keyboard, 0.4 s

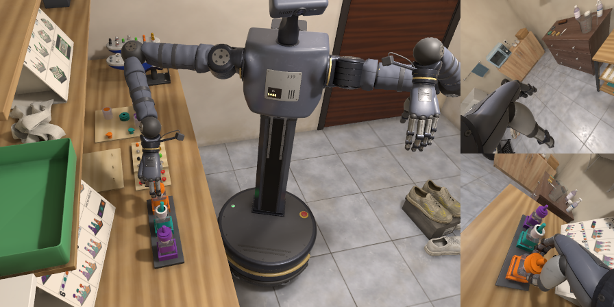R -250 1066 975, 0 100 1, 1 1 -100, 39, tips 16 19 124, 24 73 125, 6 73 125, -10 43 55, -22 42 51. L 499 713 866, 0 100 0, 15 0 99, 96, tips 15 12 123, 21 -106 124, 4 -106 125, -13 -107 122, -28 -104 102. Base. Camera 1184, 1 68 74, 100 -1 0

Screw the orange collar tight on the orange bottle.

R> a1 r1 s1 e33 x15 thumb 1 7 -5 index -1 -4 -2 middle 0 -3 -2
